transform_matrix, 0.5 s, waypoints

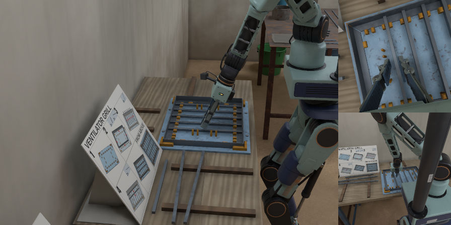R 408 145 49, 37 0 -93, 0 -100 0, 23. Base. Camera 334 1695 860, 12 -89 -45, -99 -13 -2
matrix: 0.928 0.000 0.372 0.408 0.000 -1.000 0.001 0.145 0.372 -0.001 -0.928 0.049; gripper: 0.023
base: 0.000 0.000 0.000

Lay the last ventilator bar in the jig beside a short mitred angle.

matrix: 0.884 0.310 0.350 0.432 0.289 -0.951 0.113 0.201 0.368 0.001 -0.930 0.090
